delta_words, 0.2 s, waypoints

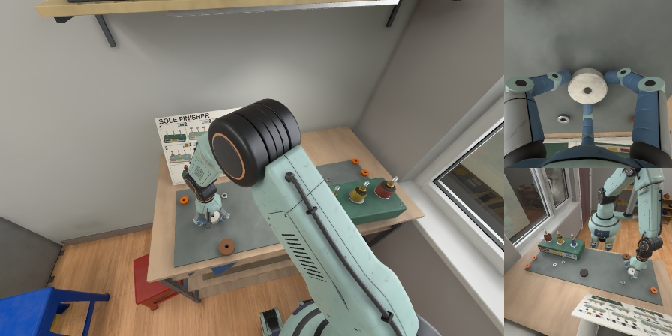R -156 715 354, 0 100 0, -94 0 34, 55, tips 0 -36 141, 30 17 140, -30 17 140. Base. Camera 1534, 0 76 65, 100 0 0

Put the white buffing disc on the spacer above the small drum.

R right 0 tipaway 0 close 18t500508497i490495496m509495496
